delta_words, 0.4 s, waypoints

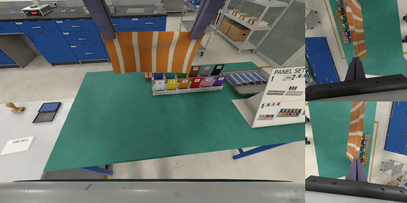R 109 103 299, 0 88 47, 0 -47 88, 2. L -107 102 300, 0 88 47, 0 47 -88, 2. Base. Head 0 52. Camera 537, 0 79 62, 100 0 0

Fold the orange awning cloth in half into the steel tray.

R right 0 tipaway 0 close 1 L right 0 tipaway 0 close 1 B500500365
